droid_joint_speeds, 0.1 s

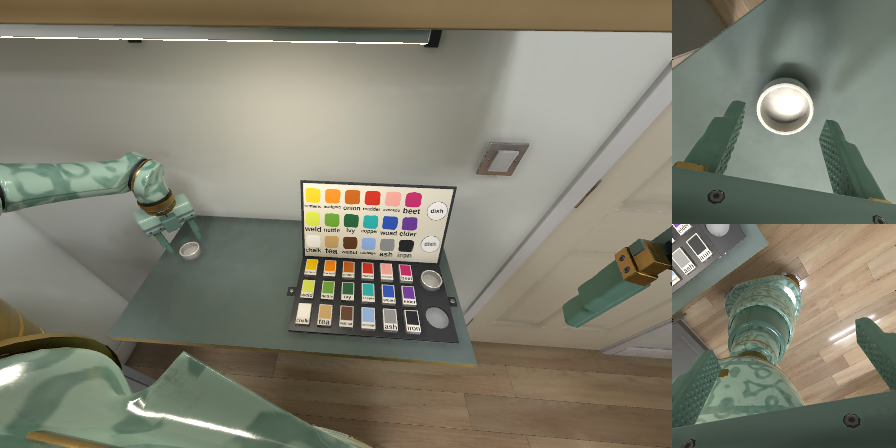R joints 108 49 -72 132 -111 131 -140, 294 -186 346, 0 0 -100, 0 -100 0, 110. L joints 87 87 -110 88 -111 75 -135, 342 577 54, -1 0 -100, 90 -43 -1, 61. Torso joints 426. Base. Head 24 46. Camera 112 33 565, 63 28 -72, 41 -91 0

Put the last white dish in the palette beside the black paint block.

[0.00, 0.00, 0.00, 0.00, 0.00, 0.00, 0.00, 0.00, -0.14, -0.10, -0.05, -0.10, 0.12, -0.23, 0.12, 0.44, 0.000, 0.000, 0.000, 0.00, 0.00, 0.00]
